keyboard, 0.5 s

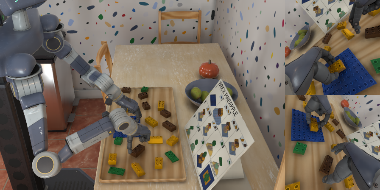R -40 943 1090, 0 100 0, 61 0 79, 83, tips 15 -2 124, 24 96 126, 6 96 125, -10 40 66, -22 39 60. L -74 957 1271, -1 100 -1, -100 0 0, 25, tips 15 -25 124, 24 -66 125, 6 -65 125, -10 -42 56, -22 -41 51. Base. Camera 1734, -1 54 84, 100 2 0

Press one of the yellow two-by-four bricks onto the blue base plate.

L> a1 f14 x15
